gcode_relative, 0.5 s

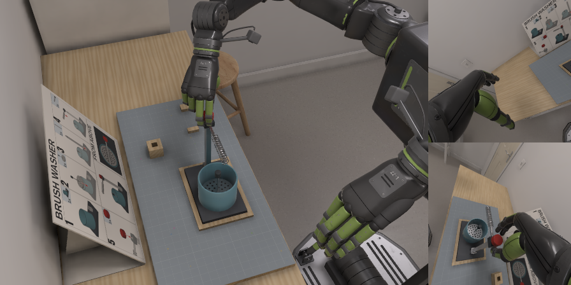R 490 -248 260, 1 3 -100, 56 83 3, 36, tips 15 21 124, 24 72 125, 7 72 125, -10 41 65, -21 39 59. L 422 197 401, 0 0 -100, -100 0 0, 96, tips 15 12 123, 21 -106 124, 4 -106 125, -13 -107 122, -28 -104 102. Camera 768 461 1010, -26 -61 -75, -93 38 0

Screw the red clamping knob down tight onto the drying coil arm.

T1 G91 G1 X-0.2 Y-0.1 Z-0.3 A0.3 B-0.1 C49.2 S33.3
T1 M100 (thumb) -0.2 3.0 0.0
T1 M100 (index) 0.0 -2.3 0.0
T1 M100 (middle) 0.3 -2.3 0.0
T2 G91 G1 X0.4 Y0.2 Z-0.2
